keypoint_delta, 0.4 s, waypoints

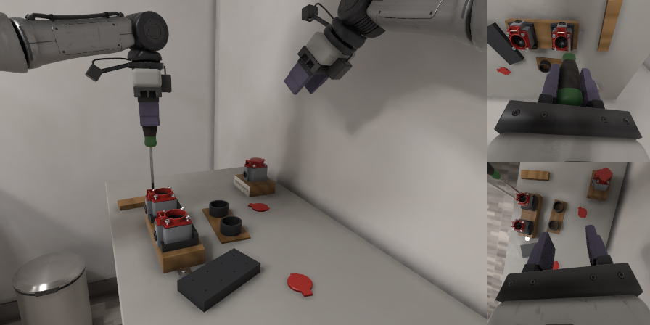R 121 26 643, -48 74 47, 70 -1 72, 50. L -199 115 654, 1 100 0, -29 0 96, 29. Base. Camera 372, 1 30 95, 100 -4 0

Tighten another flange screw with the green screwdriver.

R500500500 L501508500513501473486501526 B500500500
